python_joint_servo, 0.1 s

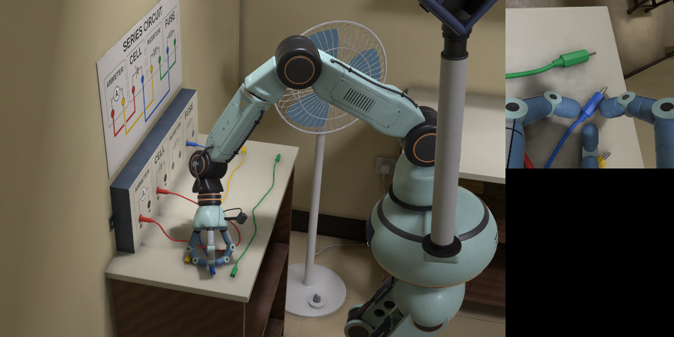R joints -15 47 96 -127 -48 104, 449 283 10, -19 59 -79, 71 63 30, 23, tips 0 -20 132, 17 10 133, -17 10 133. Torso joints 296. Base. Camera 86 1525 1122, 18 -82 -54, -97 -22 2
arm.servo_j([-0.254, 0.823, 1.671, -2.212, -0.835, 1.824])
arm.gripper.move(0.023)
arm.move_thumb(0.000, -0.020, 0.132)
arm.move_index(0.017, 0.010, 0.133)
arm.move_middle(-0.017, 0.010, 0.133)
torso.move(0.296)
base.move(0.000, 0.000, 0.000)

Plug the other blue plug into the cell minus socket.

arm.servo_j([-0.254, 0.831, 1.668, -2.209, -0.831, 1.818])
arm.gripper.move(0.024)
arm.move_thumb(0.000, -0.020, 0.133)
arm.move_middle(-0.017, 0.011, 0.133)
